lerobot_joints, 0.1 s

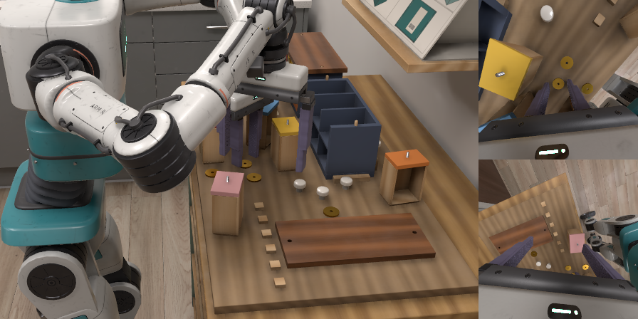R joints 98 64 -71 114 105 -112 -6, 380 -300 201, 0 0 -100, -87 50 0, 128. L joints 96 8 -98 95 -85 82 -143, 393 -33 42, 0 0 -100, -76 -65 0, 46. Torso joints 388. Base. Camera 209 -1181 724, 13 85 -51, 99 -14 2
{"right_j1.pos": 98.2, "right_j2.pos": 63.9, "right_j3.pos": -71.0, "right_j4.pos": 114.1, "right_j5.pos": 104.9, "right_j6.pos": -112.2, "right_j7.pos": -6.3, "right_grip.pos": 100, "left_j1.pos": 95.8, "left_j2.pos": 7.5, "left_j3.pos": -98.3, "left_j4.pos": 95.3, "left_j5.pos": -84.8, "left_j6.pos": 82.1, "left_j7.pos": -142.6, "left_grip.pos": 36, "t1.pos": 388.0, "forward.pos": 0.0, "left.pos": 0.0, "turn_left.pos": 0.0}

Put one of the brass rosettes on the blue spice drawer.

{"right_j1.pos": 98.2, "right_j2.pos": 63.9, "right_j3.pos": -71.0, "right_j4.pos": 114.1, "right_j5.pos": 104.9, "right_j6.pos": -112.2, "right_j7.pos": -6.3, "right_grip.pos": 100, "left_j1.pos": 95.5, "left_j2.pos": 7.5, "left_j3.pos": -98.6, "left_j4.pos": 95.3, "left_j5.pos": -85.1, "left_j6.pos": 81.8, "left_j7.pos": -142.6, "left_grip.pos": 36, "t1.pos": 388.0, "forward.pos": 0.0, "left.pos": 0.0, "turn_left.pos": 0.0}
